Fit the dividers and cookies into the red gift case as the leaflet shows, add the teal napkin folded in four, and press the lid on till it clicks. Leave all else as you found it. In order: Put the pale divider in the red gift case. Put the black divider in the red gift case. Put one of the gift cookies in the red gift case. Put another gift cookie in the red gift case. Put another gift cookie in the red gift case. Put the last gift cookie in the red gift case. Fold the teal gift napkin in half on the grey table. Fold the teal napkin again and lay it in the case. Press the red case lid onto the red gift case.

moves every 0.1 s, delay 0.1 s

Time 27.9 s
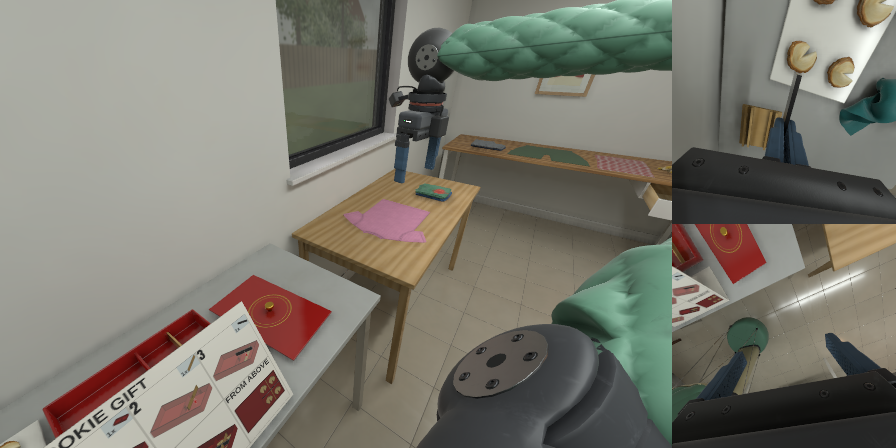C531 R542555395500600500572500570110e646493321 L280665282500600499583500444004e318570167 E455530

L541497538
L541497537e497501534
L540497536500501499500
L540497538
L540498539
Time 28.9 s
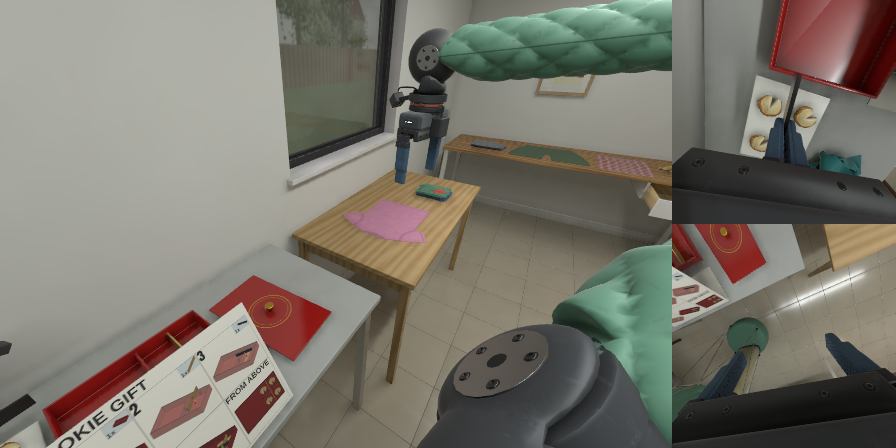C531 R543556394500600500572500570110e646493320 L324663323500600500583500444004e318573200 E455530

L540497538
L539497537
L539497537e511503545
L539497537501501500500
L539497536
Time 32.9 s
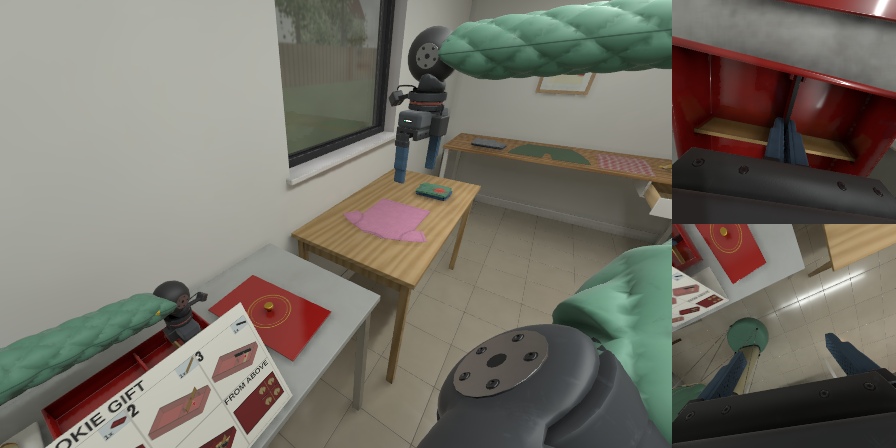C531 R542555393500600500572500570110e646493319 L389694386500600500581500441004e353596272 E455530

hold
hold
E502501
E517505
E545513
E579523
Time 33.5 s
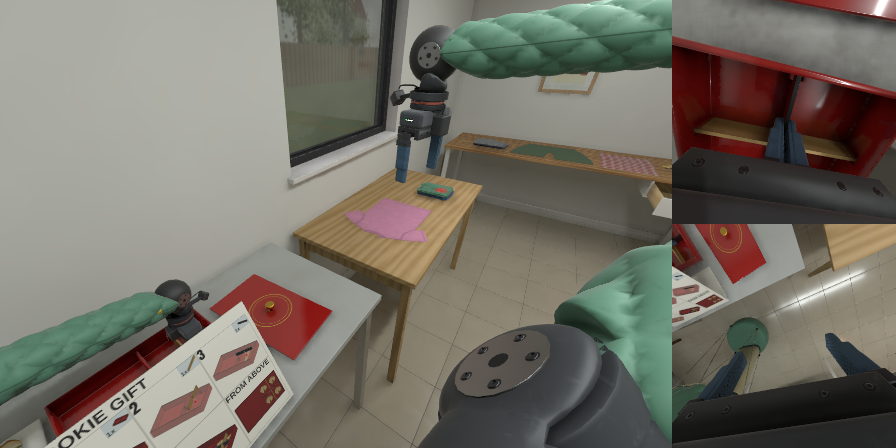C531 R548555392500600500574500567110e648493314 L394693390500600500579500438004e354596277 E457531

E610532
L499501498 E629538
E634540
E623536
E598529
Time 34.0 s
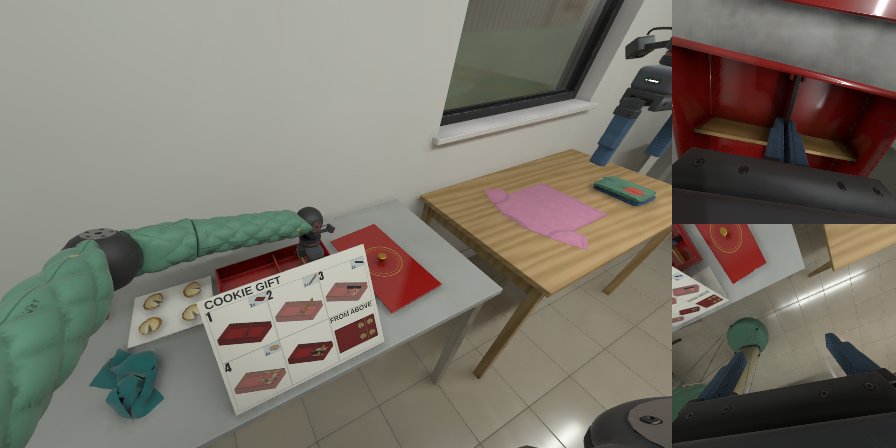C542 R632551336500600500599500513110e671489215 L505689421500600500530500405004e408592351 E492541

E563518
hold
hold
hold
hold
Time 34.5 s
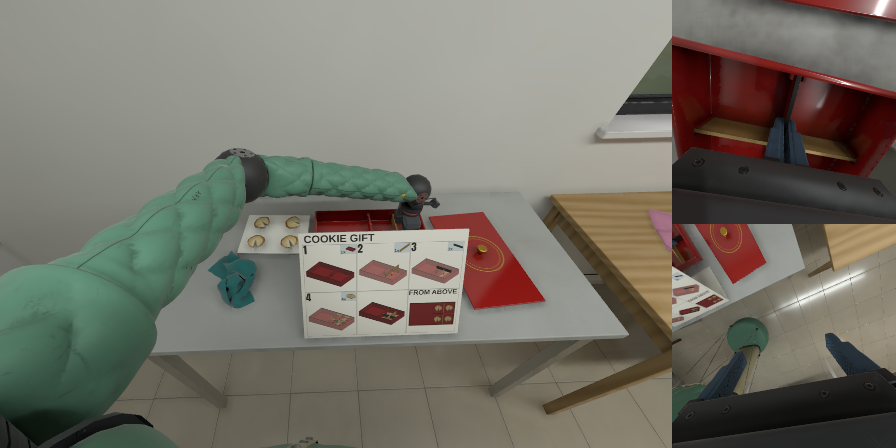C546 R656550295500600500599500485110e660487168 L558688413500600500502500400004e445590372 E508546

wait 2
L498500499500500500521
L498497499
L498481499
L497462500
L491453499500499500500
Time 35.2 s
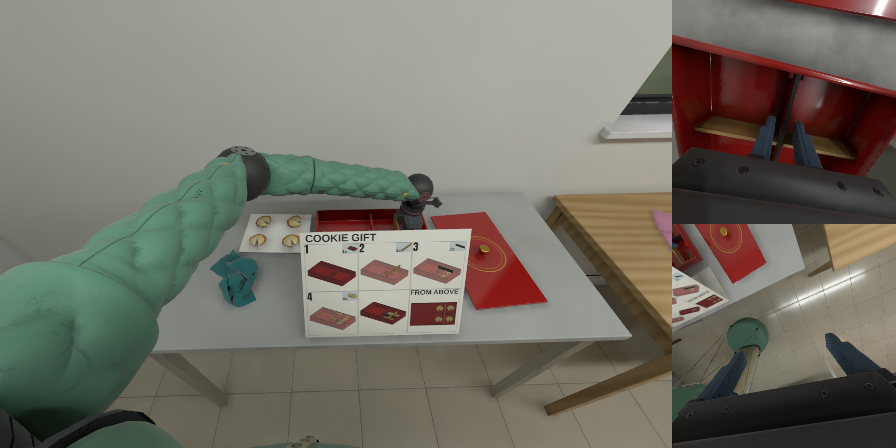C546 R656550294500600500599500485110e660487167 L558685412500600500502500400025e445589372 E509546

L483454498500497500507
L469466498500491500500e474482504
L458481498500486500506e465488501
L449492499499483500500
L447497499499483500505
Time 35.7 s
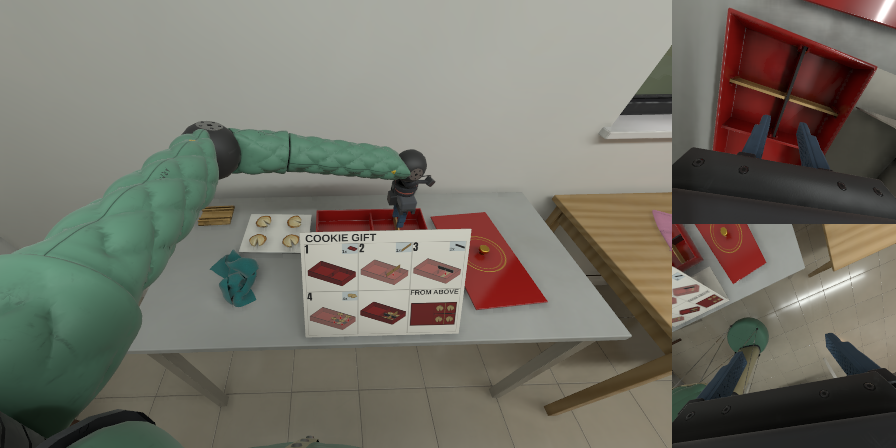C546 R656550294500600500599500485110e660487167 L544666412500600501517501401038e424577375 E509546

L446499498500484500500
L444499497500484500506
L445498497500483500500
L445498498500483500505
L447498498499484500500e460497488
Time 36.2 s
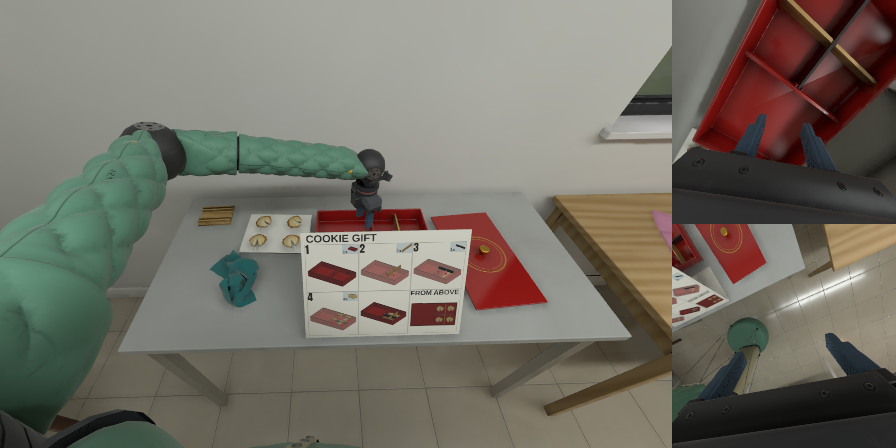C546 R657550294500600500599500485110e661487167 L515666411500600501547501412054e398576369 E509546

L445499498499484500506
L445499498500483500500
L444499498500483500506
L445498498500484500500
L445498498500484500505e463497480
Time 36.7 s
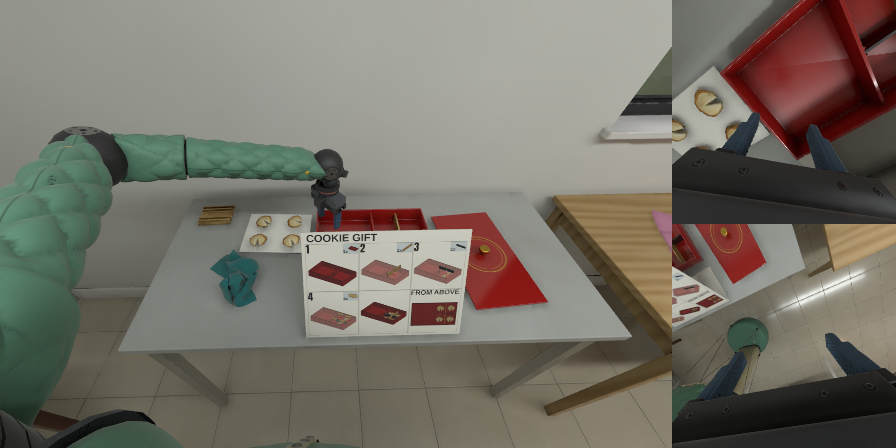C546 R657550294500600500599500485110e661487167 L490665411500600500569500428066e378574362 E509546

L446499497499484500500e466496480
L447499498499484500503e467497479
L455499498500486500500e474499482
L465499499500489500500
L481499499
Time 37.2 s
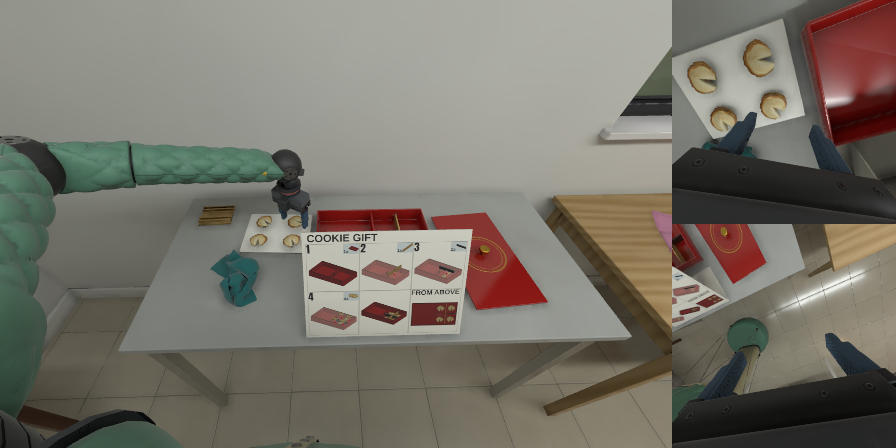C546 R658550294500600500599500485110e662487167 L461665410500600500588500453074e356572348 E509546

hold
hold
hold
hold
hold
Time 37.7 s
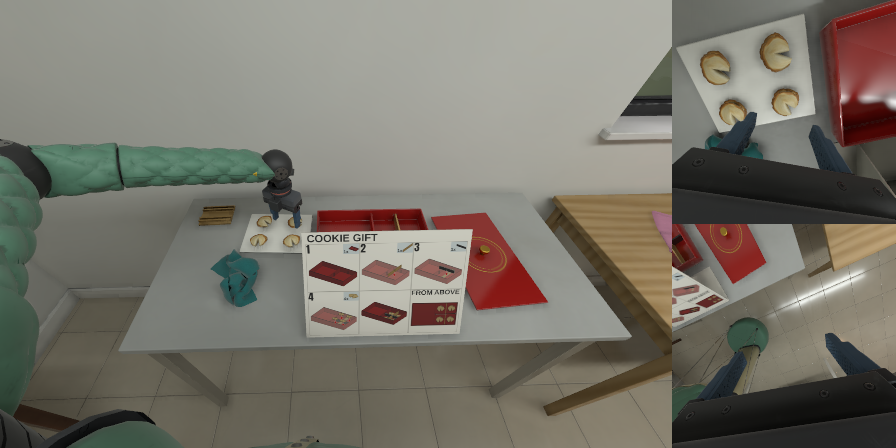C546 R658550295500600500599500485110e662487167 L458665410500600500589500455074e355572347 E509546

L498499499
L498499499
hold
hold
L500513500500503500500
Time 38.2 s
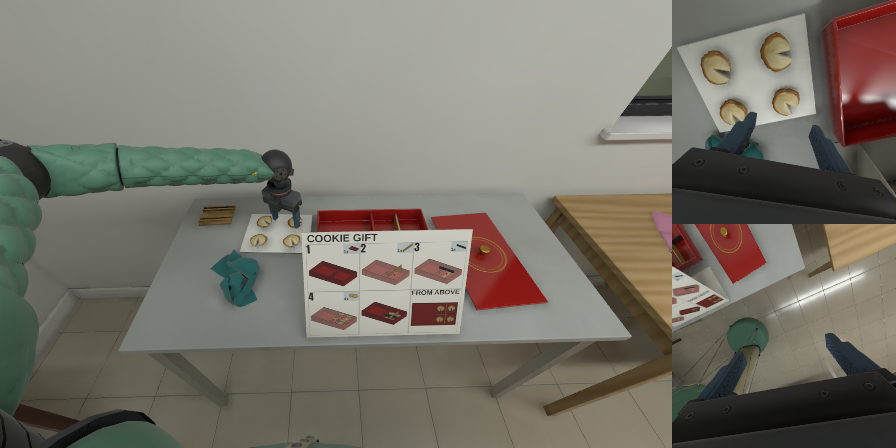C546 R658550294500600500599500485110e662487167 L458666410500600500589500455074e355572347 E509546

L501527500500506500500
L501536500500507500500
L501536501501506500500
L501533500501504500500e514515507
L500525500
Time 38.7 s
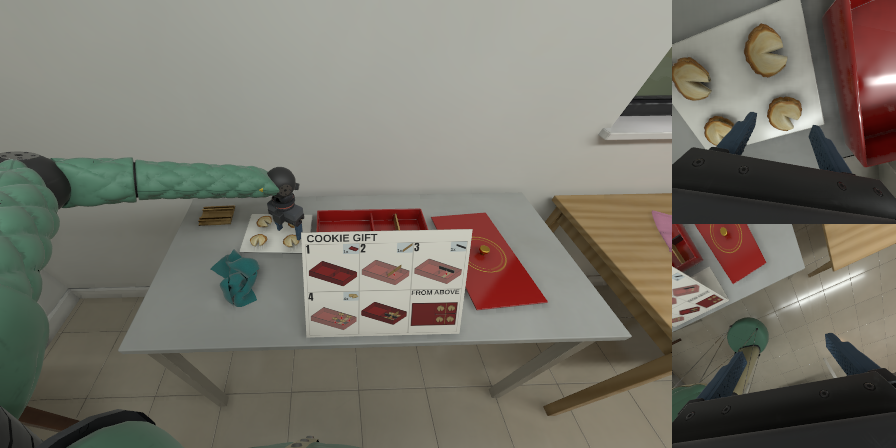C546 R658550295500600500599500485110e662487167 L459682411500600500584500446074e358579349 E509546

L498521499
L499518499
L500510499
hold
hold
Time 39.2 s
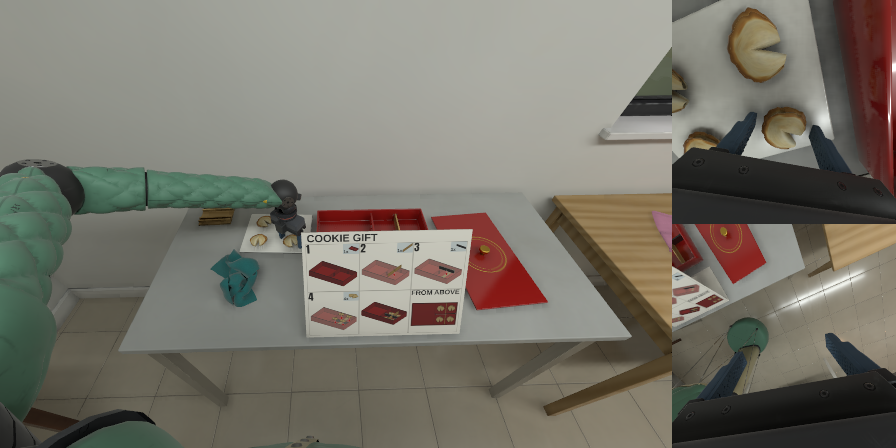C546 R658550294500600500599500485110e662487167 L459691411500600500584500446074e361583350 E509546

L499499500500500500497
hold
L499499499500500500497
hold
L499498499500500500497
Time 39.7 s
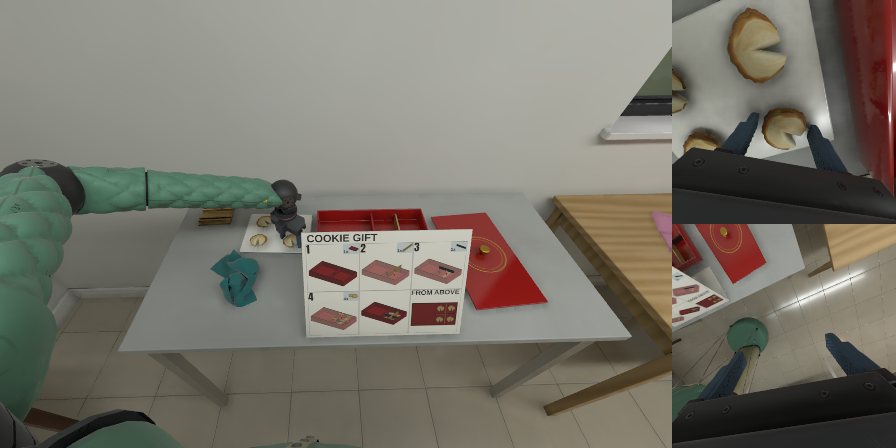C546 R658550294500600500599500485110e662487167 L459691411500600500584500446068e361583350 E509546

hold
L499499499500500500497
L499499499
L499499499500500500497
hold
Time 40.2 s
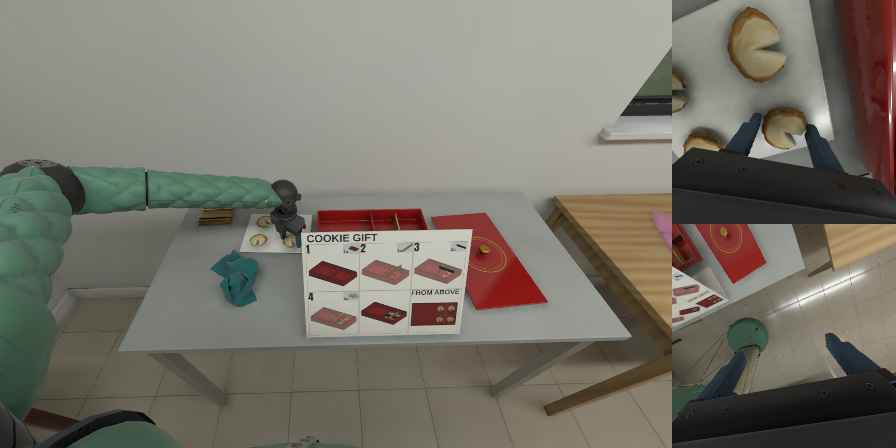C546 R658550294500600500599500485110e662487167 L459691411500600500584500446059e361583350 E509546

L499499499500500500497
hold
L499499500500500500497
hold
L499498499500500499497
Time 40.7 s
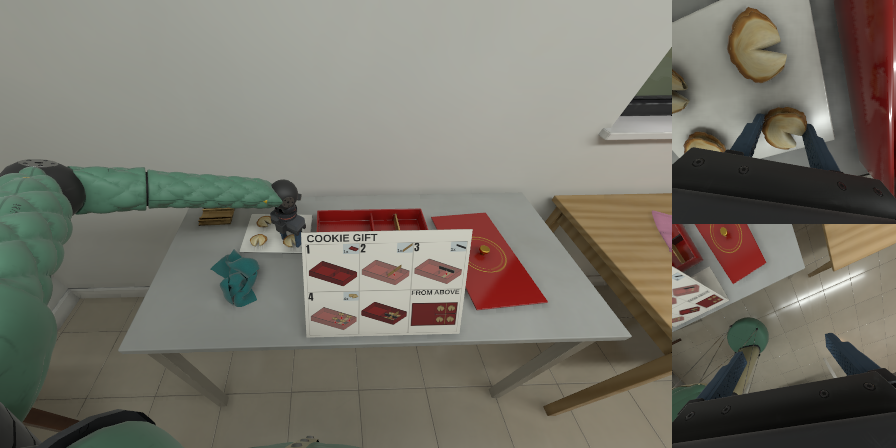C546 R658550294500600500599500485110e662487167 L459691411499600500584500446054e361583350 E509546

hold
L499499499501500500497
L499499499501500500497
L499499499500500500497
hold
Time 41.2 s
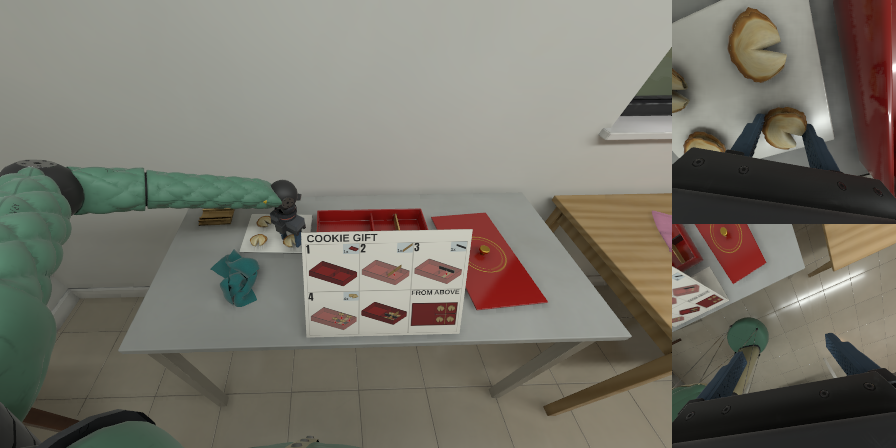C546 R658550294500600500599500485110e662487167 L459691411500600500584500446053e361583350 E509546

hold
L499479499
L500459499
L502447500e495476502
L508447500
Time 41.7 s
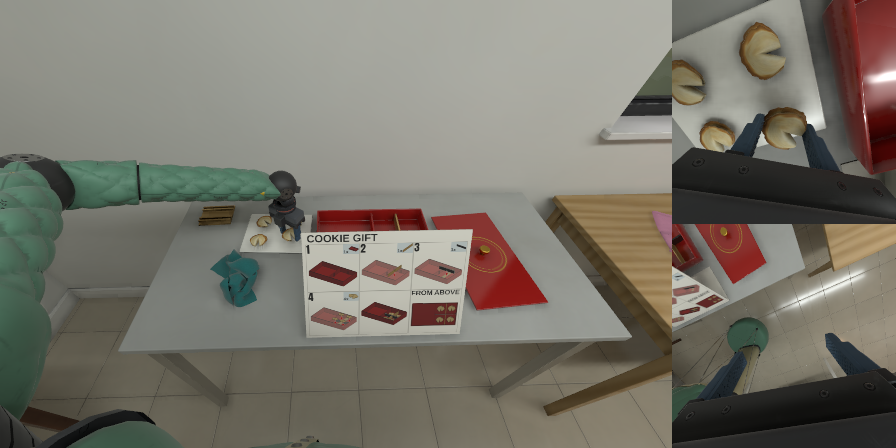C546 R658550294500600500599500485110e662487167 L459677411500600500584500446053e358577349 E509546

L526459504500502500500
L544476506499504500500
L553490507499505500500
L557495508500506500500e548503528
L557497507500506500500e551503527
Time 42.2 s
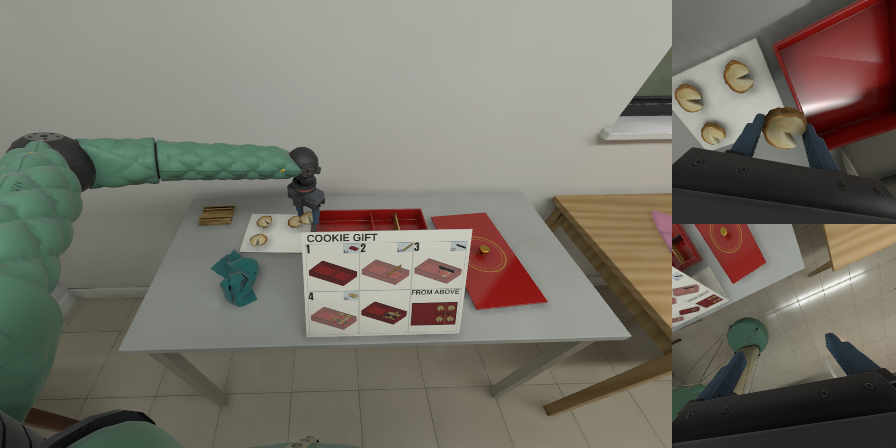C546 R658550295500600500599500485110e662487168 L479665414500600500581500441053e368574357 E509546

L555496507500505500500e551504524
L555496506501505500500e553506522
L555496507501505499500e553507519
L556497507500505499500e555507517
L555498507500505500500
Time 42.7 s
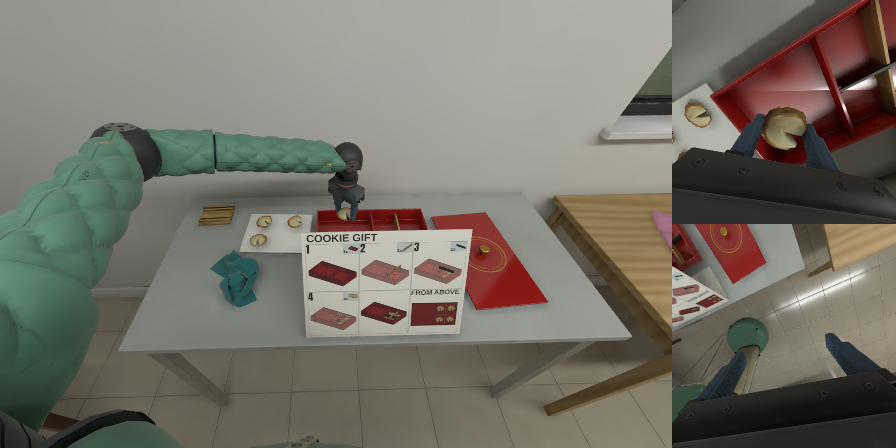C546 R657550294500600500599500485110e661487167 L512664418500600499574500433053e399576370 E509546

L557497507501505500500
L555497508501505500500
L555497507501505499500
L555497507501505499500
L555496507500505500500
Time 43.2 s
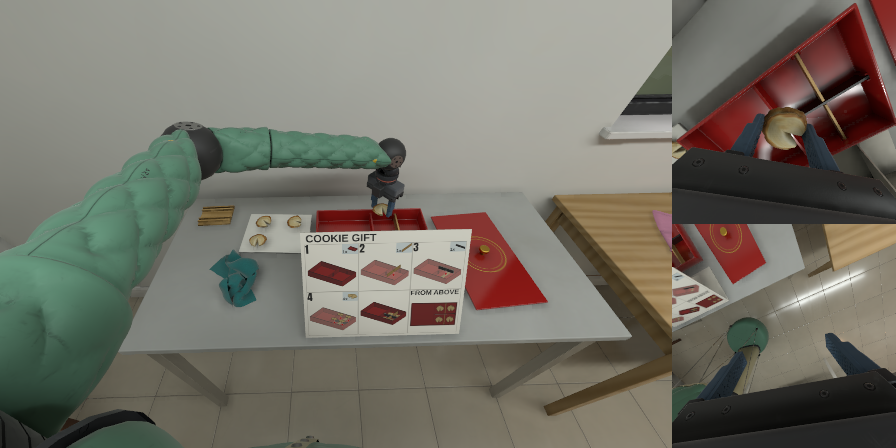C546 R657550294500600500599500485110e660487167 L542664422500600500567500426053e428578374 E509546

L553496506500505500500
L545497505501504499500
L534498504501503499500
L519498502
hold
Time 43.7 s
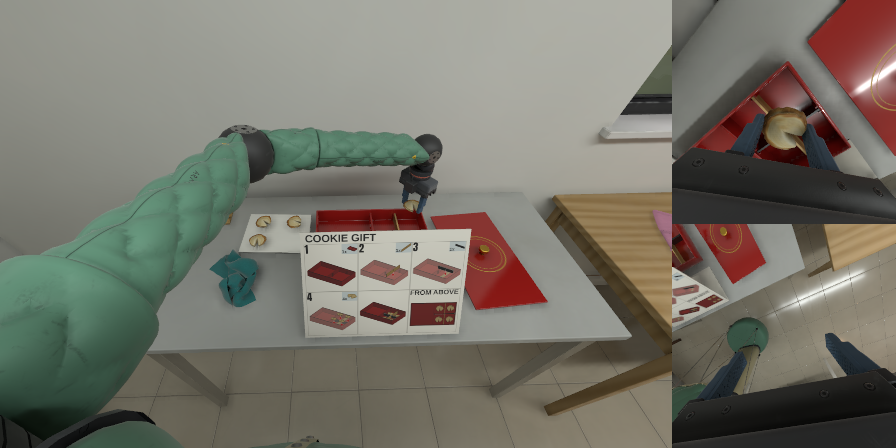C546 R656550294500600500599500485110e659487167 L563663425500600499562500422053e449579374 E509546

hold
hold
L499516500
L500533500501501500500
L501539499
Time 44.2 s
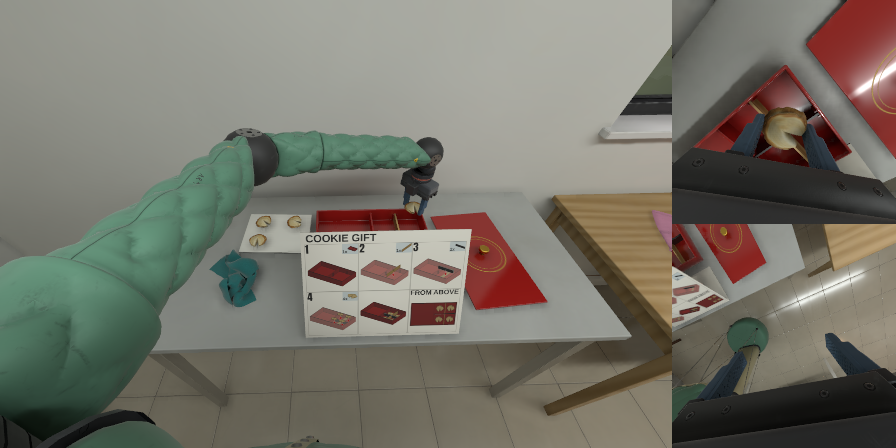C546 R656550294500600500599500485110e660487167 L564668426500600500562500421053e452581374 E509546

L501533500
L499531499
L498527499
L498524498
L499519499500500500510
